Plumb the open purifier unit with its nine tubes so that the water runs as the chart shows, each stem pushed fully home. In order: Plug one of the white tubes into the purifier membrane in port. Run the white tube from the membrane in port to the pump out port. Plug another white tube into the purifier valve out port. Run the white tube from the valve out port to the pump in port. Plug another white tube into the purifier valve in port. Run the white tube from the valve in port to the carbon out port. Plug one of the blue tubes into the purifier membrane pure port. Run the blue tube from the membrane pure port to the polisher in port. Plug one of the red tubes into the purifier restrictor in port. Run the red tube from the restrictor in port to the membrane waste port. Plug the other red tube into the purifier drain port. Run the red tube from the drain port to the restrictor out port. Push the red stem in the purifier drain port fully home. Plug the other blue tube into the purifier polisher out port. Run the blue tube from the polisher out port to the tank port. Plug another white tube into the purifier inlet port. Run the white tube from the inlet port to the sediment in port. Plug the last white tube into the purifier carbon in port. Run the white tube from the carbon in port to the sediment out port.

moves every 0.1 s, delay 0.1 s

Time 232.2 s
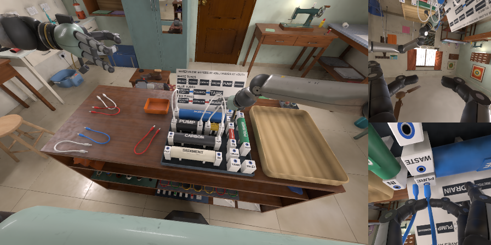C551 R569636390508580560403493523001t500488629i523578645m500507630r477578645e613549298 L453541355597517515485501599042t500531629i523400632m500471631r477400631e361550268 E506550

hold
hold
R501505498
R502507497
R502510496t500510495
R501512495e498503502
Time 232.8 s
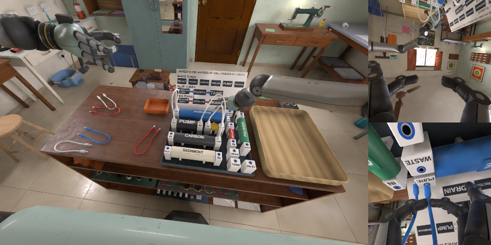C551 R569636390508579560403493523001t500488628i523578645m500507629r477578645e613550298 L453541355597517515485501599042t500531629i523400632m500471631r477400631e361550268 E506550

R501515495
R501517495
R501518494m500485493
R501519495
R501520496
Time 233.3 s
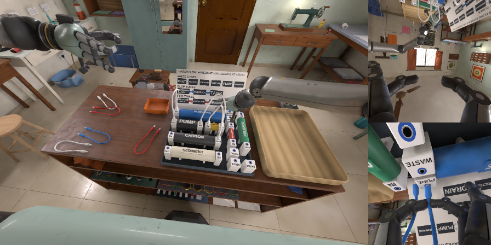C551 R570637390508579561403493523001t500489626i523578645m500507627r477578645e613550299 L453541356597517515485500599042t500531629i523400632m500471631r477400631e362550269 E506550

R501521497
R501521498
R501522498
hold
R501516497
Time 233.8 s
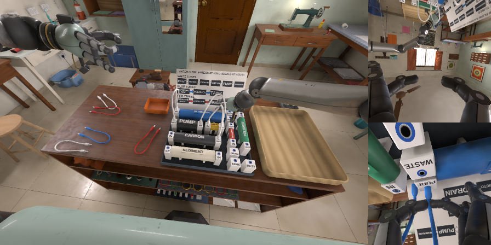C551 R570638391508579561403493523001t500489625i523578645m500507627r477578645e613550299 L453541356597517515485501599042t500531629i523400632m500471631r477400631e362550269 E506550

R500511497 L502499500
R500506497
R500505498
hold
R501506497
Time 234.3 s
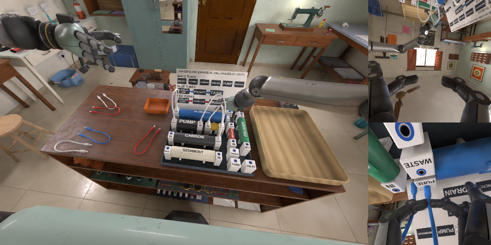C551 R569638390508580560403493523001t500488627i523578645m500507628r477578645e612550299 L453541356597517515485501599042t500531629i523400632m500471631r477400631e361550268 E506550

hold
hold
R501500498
R501495498
R501495498
Rt500508495m500487492
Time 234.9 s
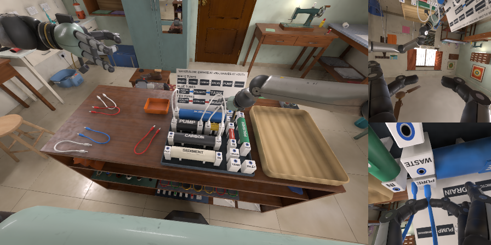C551 R569637389508580559403493523001t500488629i523578645m500507630r477578645e613549297 L453541355597517515485501599042t500531629i523400632m500471631r477400631e361550267 E506550

Rt500508495m500488493r500499500
Rt500507496m500489494
Rt500508495m500488493
Rt500509494m500486491r500501500
Rt500510494m500485491
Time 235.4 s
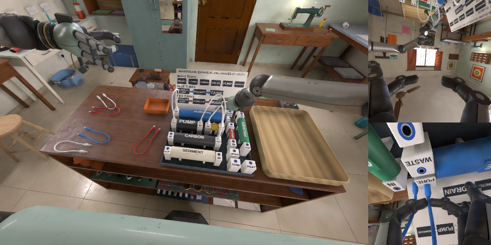C551 R569637389508580560403493523001t500488630i523578645m500507631r477577645e613549298 L453541355597517515485501599042t500531629i523400632m500471631r477400631e361549267 E506550

Rt500510493m500484490
hold
Ri500501500m500485491r500500499
Rt500504496i500508496m500493495r500508495
Rt500496498i500514492m500506498r500514492
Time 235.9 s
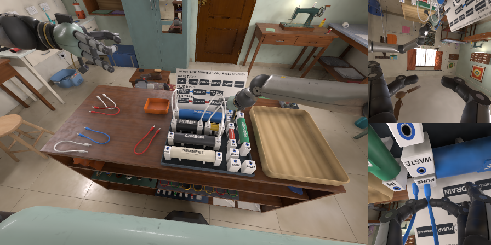C551 R569636389508580560403493523001t500488630i523580644m500507631r477579645e613549297 L453541355597517515485501599042t500531629i523400632m500471631r477400631e361550267 E506550

Rt500491500i500521487m500513500r500519489
Rt500491500m500514500r500517489
Ri500511491r500512491
Ri500505496m500504501r500507494
Rt500499500i500503497m500501500
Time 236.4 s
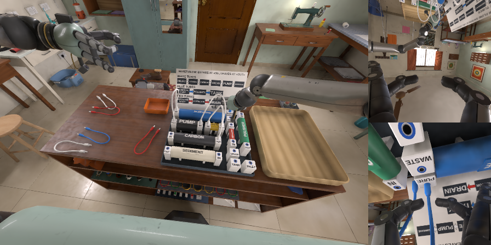C551 R569636390508580560403493523024t500479629i523599632m500520630r477601631e613549298 L453541355597517515485501599042t500531629i523400632m500471631r477400631e361550268 E506550

hold
Ri500504497
R500498496
R499495487500499500500
R499492479500497500500i500501499
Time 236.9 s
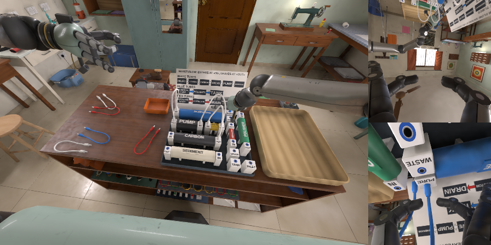C551 R569635386507580560403493522024t500479629i523603629m500520630r477603629e614548297 L453541355597517515485501599042t500531629i523400632m500471631r477400631e361550267 E506550

R500489476500495500500e513492490
R500487477500493500500e515489485
R503487481500490500500
R507491487500487501500
R511495493500485501500
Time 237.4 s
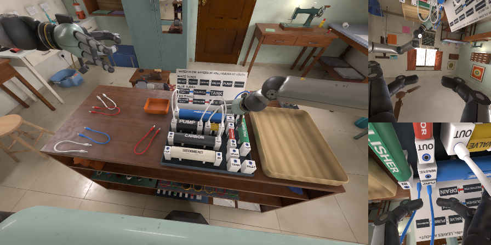C551 R570630377496580560400493503024t500479629i523603629m500520630r477603629e624545288 L453541355597517515485501599042t500531629i523400632m500471631r477400631e361550268 E506550

R514498497500483500500
R516499499500482500500
R516499500501482501500
R516499500501482501500
R516500500500482500500
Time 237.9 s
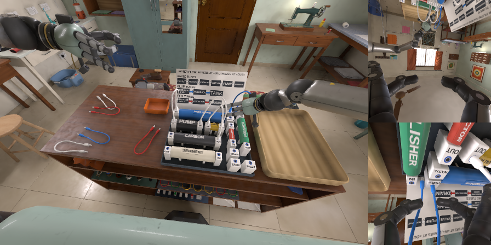C551 R577629377478579557404493474024t500479629i523603629m500520630r477603629e632546277 L453541355597517515485501599042t500531629i523400632m500471631r477400631e361550268 E506550

R516500501500482500500
R517500501501482501500
R517499501501482501500e500497499
R515499500500484500500
R507498500500491500500
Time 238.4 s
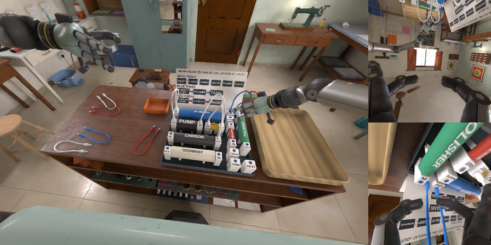C551 R585629378460579547418493443024t500479629i523603629m500520630r477603629e634545275 L453540355597517515485501599042t500531629i523400632m500471631r477400631e361549268 E506550

hold
hold
R500499499
R500501501500498501500
R499506505500492503500
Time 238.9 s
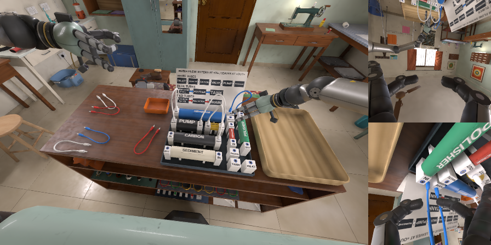C551 R585629379457578546421492440024t500479629i523603629m500520630r477603629e633545276 L453540355597517515485501599042t500531629i523400632m500471631r477400631e361549268 E506550

R498511509499486504500
R498514511499483505500
R498513512499484506500
R497512511499485505500
R495510510499486504500
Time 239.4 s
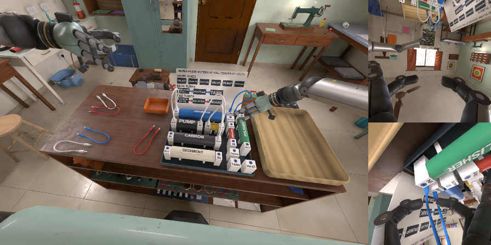C551 R583636384439574528443484419024t500479629i523603629m500520630r477603629e624551288 L453540355597517515485501599042t500531629i523400632m500471631r477400631e361549268 E506550

R492507509500490503500
R489505509500494502500
R487504508500497501500
R487502506
R493500503
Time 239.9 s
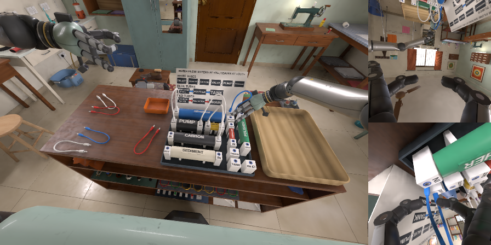C551 R578639389435573522451482415024t500479629i523603629m500520630r477603629e614555297 L453540355597517515485501599042t500531629i523400632m500471631r477400631e361549267 E506550

hold
hold
hold
R500500499502500504500
R500500499504501509500t500504500m500496500
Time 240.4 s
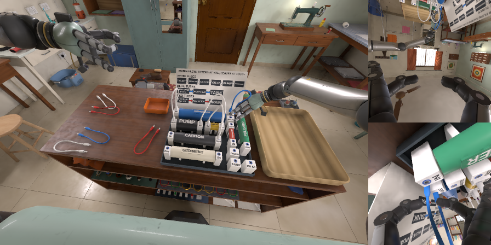C551 R577639389432570524451482415024t500479629i523603629m500520630r477603629e614556297 L453540355597517515485501599042t500531629i523400632m500471631r477400631e361549268 E506550

R501500498505501511500t500505500m500495500
R501499499505501510500
R501499499503501506500t500504500m500495500
Rt500503500m500495500
Rt500503500m500495500
